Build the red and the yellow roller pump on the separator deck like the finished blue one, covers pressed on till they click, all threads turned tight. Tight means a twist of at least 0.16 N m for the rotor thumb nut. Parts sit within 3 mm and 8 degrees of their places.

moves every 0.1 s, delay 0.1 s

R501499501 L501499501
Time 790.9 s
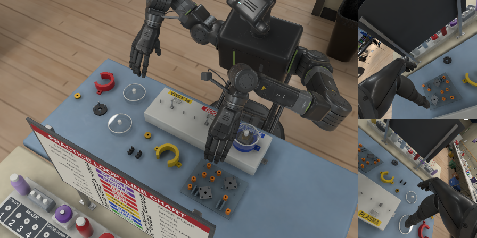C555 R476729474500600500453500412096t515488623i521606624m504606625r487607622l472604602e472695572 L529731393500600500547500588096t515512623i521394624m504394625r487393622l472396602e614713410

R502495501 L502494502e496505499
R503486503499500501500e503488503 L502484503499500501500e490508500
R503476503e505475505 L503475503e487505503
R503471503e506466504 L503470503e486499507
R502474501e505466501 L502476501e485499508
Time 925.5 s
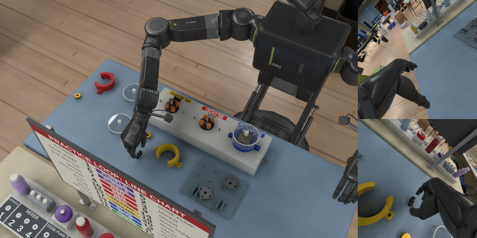C555 R463791422500600500447500415025t515519625i515575626m506543574r490540566l479539560e481735521 L630757372500600500553500585096t515512623i521394624m504394625r487393622l472396602e718728410

R500511499
R500514499
R500511500
R500506501
hold
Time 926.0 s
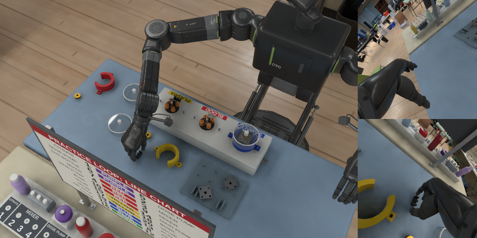C555 R463797422500600500447500415025t515519625i515575626m506543574r490540566l479539560e481737520 L630757372500600500553500585096t515512623i521394624m504394625r487393622l472396602e718728410

hold
Rt500504500i500496500
Rt500506500i500494500
Rt500506500i500494500
Rt500506500i500494500
Rt500505500i500494500
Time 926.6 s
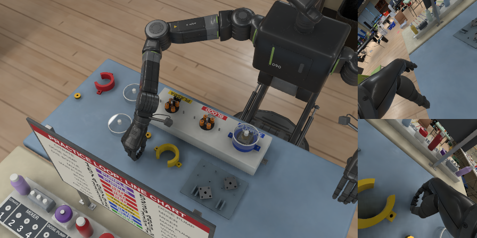C555 R463797422500600500447500415017t515525625i515569626m506543574r490540566l479539560e481737520 L630757372500600500553500585096t515512623i521394624m504394625r487393622l472396602e718728410

Rt500501500i500496500
Rt500505498i500495498m500500499
Rt500508498i501493498m500500497r500500497l500500497
hold
Rt501509498i501492498m500500497r500500497
Rm500500497r500500497l501500498
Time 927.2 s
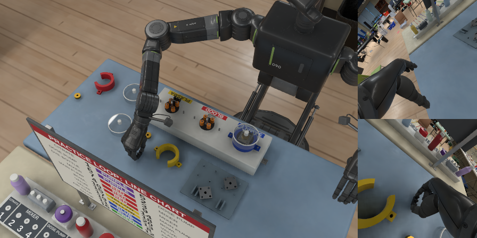C555 R463797422500600500447500415014t515526625i515567626m506543571r490540563l479539557e481737520 L630757372500600500553500585096t515512623i521394624m504394625r487393622l472396602e718728410

Rm500500497l501501498
Rm500500497r500500497l500501498
hold
R502494501500499500500m500501498r499501498l500501498e499493500
R505483503500497500500e499491504
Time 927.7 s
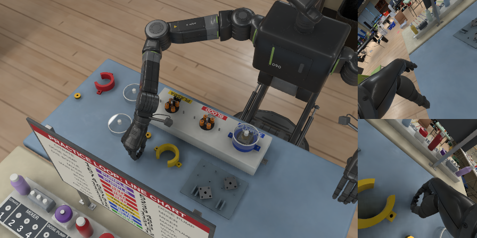C555 R463797422500600500448500415014t515527624i515567625m506543567r491540560l479540554e481737520 L630757372500600500553500585096t515512623i521394624m504394625r487393622l472396602e718728410

R514474508499491500500e499490513
R529471515500482500500m500500499r500501499
R541472521500475500500
R548473524500470500500
R551475526500467500500
